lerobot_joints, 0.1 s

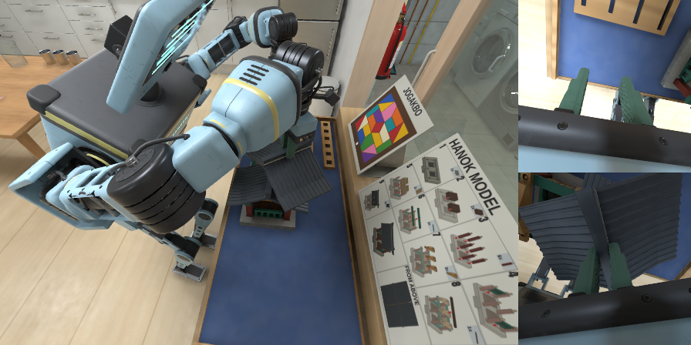R joints 151 11 -93 77 118 -99 24, 503 -21 1100, 0 0 -100, 68 -73 0, 14. L joints 148 73 -91 118 109 -108 57, 402 363 1033, 0 0 -100, 15 -99 0, 39. Torso joints 349. Base. Camera 549 -438 1506, -18 62 -76, 96 27 -1
{"right_j1.pos": 150.8, "right_j2.pos": 11.3, "right_j3.pos": -92.7, "right_j4.pos": 77.0, "right_j5.pos": 117.9, "right_j6.pos": -99.5, "right_j7.pos": 24.3, "right_grip.pos": 12, "left_j1.pos": 148.1, "left_j2.pos": 72.6, "left_j3.pos": -91.0, "left_j4.pos": 118.2, "left_j5.pos": 109.2, "left_j6.pos": -107.7, "left_j7.pos": 57.1, "left_grip.pos": 35, "t1.pos": 349.3, "forward.pos": 0.0, "left.pos": 0.0, "turn_left.pos": 0.0}

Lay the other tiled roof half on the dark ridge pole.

{"right_j1.pos": 150.0, "right_j2.pos": 8.7, "right_j3.pos": -90.6, "right_j4.pos": 76.7, "right_j5.pos": 117.2, "right_j6.pos": -99.9, "right_j7.pos": 17.9, "right_grip.pos": 0, "left_j1.pos": 148.1, "left_j2.pos": 72.6, "left_j3.pos": -91.0, "left_j4.pos": 118.2, "left_j5.pos": 109.2, "left_j6.pos": -107.7, "left_j7.pos": 57.1, "left_grip.pos": 35, "t1.pos": 349.3, "forward.pos": 0.0, "left.pos": -0.2, "turn_left.pos": 0.0}
